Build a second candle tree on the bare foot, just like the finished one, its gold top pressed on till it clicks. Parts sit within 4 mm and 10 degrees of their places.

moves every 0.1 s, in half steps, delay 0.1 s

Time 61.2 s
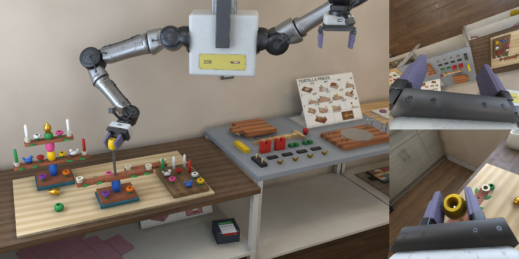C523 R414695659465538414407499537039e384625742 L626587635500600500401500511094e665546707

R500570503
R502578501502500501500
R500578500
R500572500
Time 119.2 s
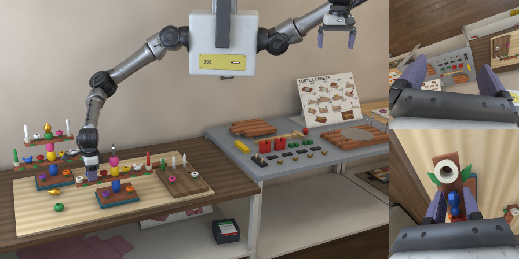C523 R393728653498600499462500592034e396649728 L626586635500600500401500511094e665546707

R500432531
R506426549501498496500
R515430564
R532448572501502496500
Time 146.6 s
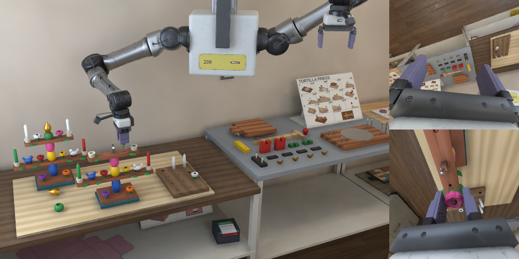C523 R426694669500600501461499592032e387632739 L626586635500600500401500511094e665546707

hold
R500502497
R501506496
R502508494
R505508494
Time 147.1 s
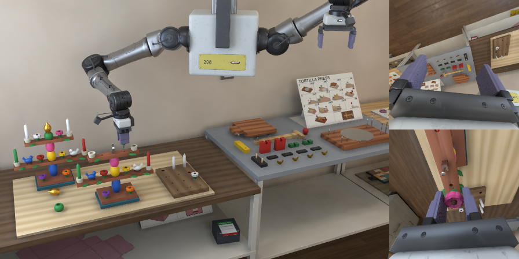C523 R426694669500600501461499592032e387633739 L626586635500600500401500511094e665546707

R505508494500500503500
R502510494
R501510496
R500512500
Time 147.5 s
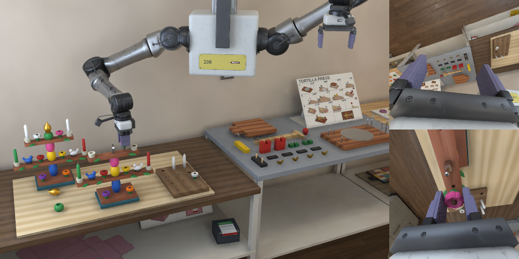C523 R427696668499600501461499592032e388636738 L626586635500600500401500511094e665546707

R500512500
R500512500
R500510500
R500512500500500500515
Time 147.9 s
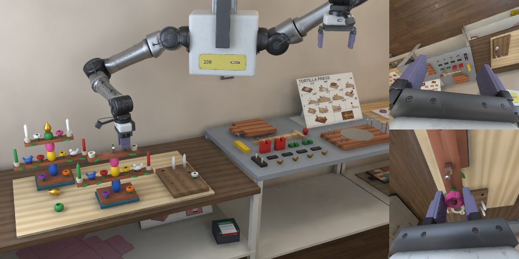C523 R427699667499600501461499592032e389637737 L626586635500600500401500511094e665546707

R500510500
R500506500
hold
hold
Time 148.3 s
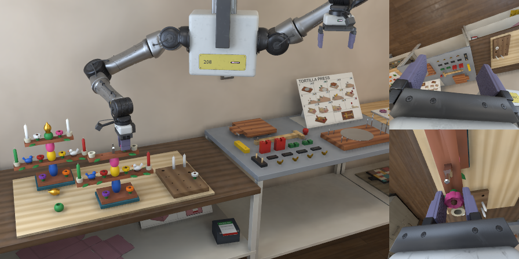C523 R427701667499600501461499592032e389638737 L626586635500600500401500511094e665546707

hold
hold
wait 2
R503486503
R509474505501498498484
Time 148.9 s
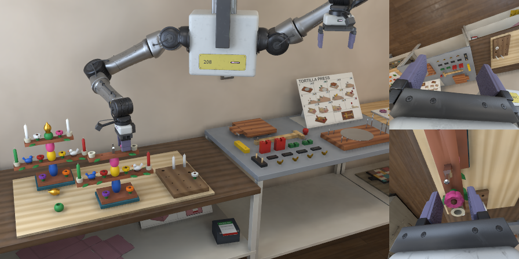C523 R427701667499600501461499592047e389638738 L626586635500600500401500511094e665546707

R527470511501494496500
R548478524502488494500
R575492538503482493500
R590510548505478491500
